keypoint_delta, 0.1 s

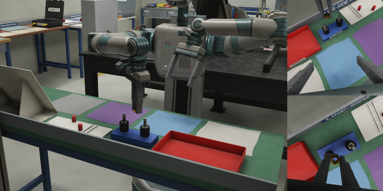R -20 494 1207, 0 100 0, -45 0 89, 27. L 165 419 1374, -35 89 -29, -64 0 77, 128. Base. Camera 645, 1 34 94, 100 -1 0

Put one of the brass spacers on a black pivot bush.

R528502493490500525512500476 L500500500
